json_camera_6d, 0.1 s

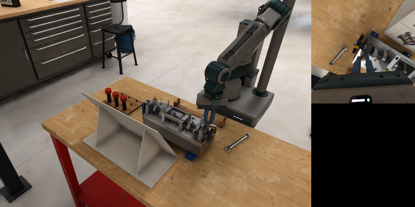R 220 70 961, -1 81 58, -100 -4 5, 14. Base. Camera 783, 0 -81 -58
{"arm": {"position": [0.220, 0.070, 0.961], "rotation": [-0.061, 0.579, -0.813, -0.998, -0.041, 0.046], "gripper": 0.014}, "base": [0.000, 0.000, 0.000]}

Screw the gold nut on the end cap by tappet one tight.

{"arm": {"position": [0.220, 0.069, 0.959], "rotation": [-0.133, 0.576, -0.806, -0.991, -0.082, 0.104], "gripper": 0.000}, "base": [0.000, 0.000, 0.000]}
